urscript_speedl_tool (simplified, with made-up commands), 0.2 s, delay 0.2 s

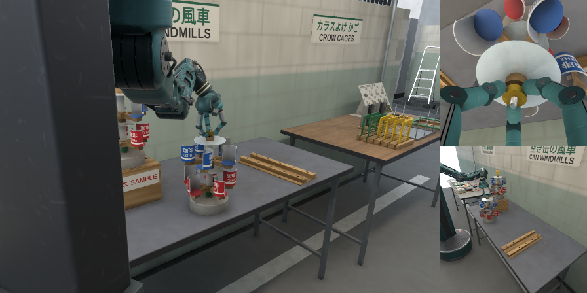R -28 332 1154, 6 97 23, -97 0 25, 23, tips 0 -19 151, 18 11 152, -17 10 151. Base. Camera 643, 1 32 95, 100 -2 0

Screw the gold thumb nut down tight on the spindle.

speedl(in_tool([0.000, 0.000, 0.000, 0.00, -0.01, 0.01]), a=5)
rq_move(240)
set_thumb([0.000, 0.000, 0.000])
set_index([0.000, 0.000, 0.000])
set_middle([0.000, 0.000, 0.000])
set_base([0.000, 0.000, 0.00])
